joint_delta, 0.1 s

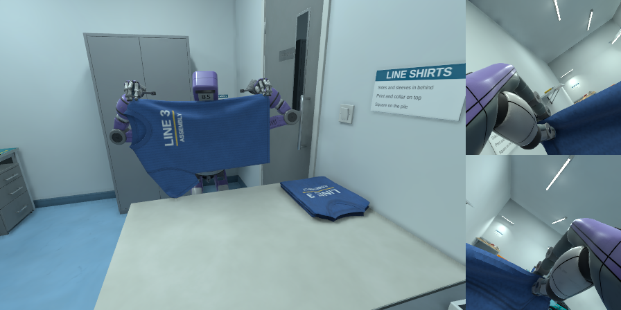R joints 150 102 -32 132 -83 78 -145, 300 -338 1286, 78 3 -62, 62 2 78, 0, tips 15 37 125, 22 52 126, 1 53 127, -12 47 122. L joints 161 80 -25 139 93 -107 55, 270 281 1286, 78 4 -62, -62 -3 -78, 0, tips 16 -37 124, 22 -52 126, 4 -52 125, -12 -47 122. Torso joints 313. Base. Camera 1383 -113 1334, -94 19 -30, 20 98 -2

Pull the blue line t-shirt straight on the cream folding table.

R528536463524515477495499t505542477i496474487m504486492r500501500 L445527556525520514507500t505462479i496524488m501512494r500500500
